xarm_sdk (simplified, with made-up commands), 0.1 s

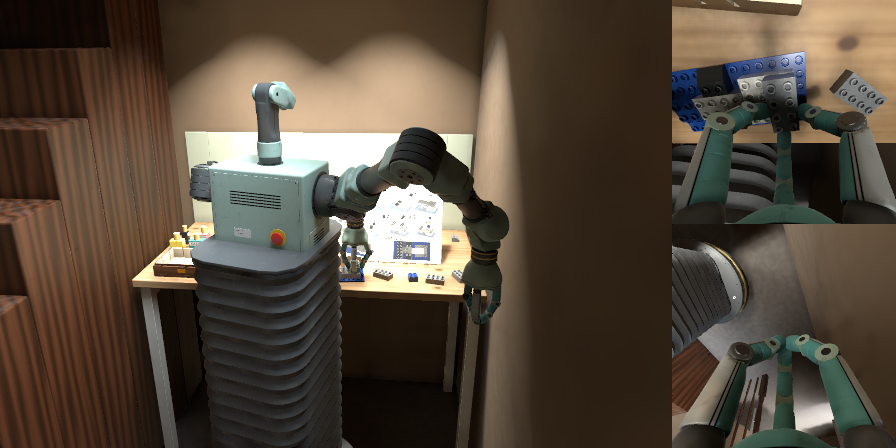R -22 -571 169, 0 0 -100, -60 -80 0, 0, tips 0 -5 146, 5 6 147, -8 6 147. L 397 -110 49, 0 0 -100, 70 -72 0, 31, tips 0 25 146, 22 -13 147, -17 -10 145. Base. Camera -1164 -656 810, 87 34 -34, 36 -93 -1
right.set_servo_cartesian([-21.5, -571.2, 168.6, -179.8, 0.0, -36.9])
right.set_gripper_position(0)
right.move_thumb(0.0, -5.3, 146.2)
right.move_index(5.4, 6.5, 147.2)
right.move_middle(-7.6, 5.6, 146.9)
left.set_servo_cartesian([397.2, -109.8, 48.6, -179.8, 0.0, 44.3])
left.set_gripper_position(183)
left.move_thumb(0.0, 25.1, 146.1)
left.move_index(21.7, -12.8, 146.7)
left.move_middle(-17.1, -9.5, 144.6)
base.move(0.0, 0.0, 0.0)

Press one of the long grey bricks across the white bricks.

right.set_servo_cartesian([-21.3, -571.3, 168.4, -179.8, 0.0, -36.9])
right.move_thumb(0.0, -2.0, 145.0)
right.move_index(0.4, 2.7, 145.1)
right.move_middle(-3.2, 3.6, 144.7)
left.set_servo_cartesian([397.5, -107.7, 48.3, -179.8, 0.0, 44.2])
left.set_gripper_position(94)
left.move_thumb(0.0, 20.5, 144.5)
left.move_index(17.8, -7.7, 144.6)
left.move_middle(-17.1, -8.5, 144.6)
